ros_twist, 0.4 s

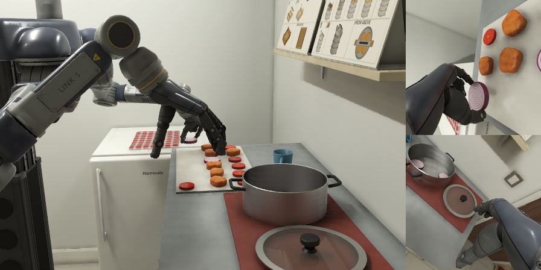R 357 -332 272, 0 0 -100, 99 17 0, 96, tips 15 -12 123, 21 106 124, 4 106 125, -13 107 122, -28 104 102. L 369 508 70, -30 30 -91, -71 -70 0, 38, tips 15 -10 125, 15 -84 126, 6 -44 68, -10 -41 61, -21 -40 55. Base. Camera 358 -1072 490, 4 97 -25, 100 -5 -2

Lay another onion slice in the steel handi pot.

right_twist: {linear: {x: 0.000, y: 0.000, z: 0.000}, angular: {x: 0.00, y: 0.00, z: 0.00}}
right_gripper: {position: 0.096}
right_thumb: {thumb_x: 0.000, thumb_y: 0.000, thumb_z: 0.000}
right_index: {index_x: 0.000, index_y: 0.000, index_z: 0.000}
right_middle: {middle_x: 0.000, middle_y: 0.000, middle_z: 0.000}
right_ring: {ring_x: 0.000, ring_y: 0.000, ring_z: 0.000}
right_little: {little_x: 0.000, little_y: 0.000, little_z: 0.000}
left_twist: {linear: {x: 0.095, y: -0.211, z: 0.042}, angular: {x: 0.00, y: 0.00, z: -0.70}}
left_gripper: {position: 0.024}
left_thumb: {thumb_x: 0.000, thumb_y: 0.000, thumb_z: 0.000}
left_index: {index_x: 0.000, index_y: 0.000, index_z: 0.000}
left_middle: {middle_x: 0.000, middle_y: 0.000, middle_z: 0.000}
left_ring: {ring_x: 0.000, ring_y: 0.000, ring_z: 0.000}
left_little: {little_x: 0.000, little_y: 0.000, little_z: 0.000}
cmd_vel: {linear: {x: 0.000, y: 0.000}, angular: {z: 0.000}}
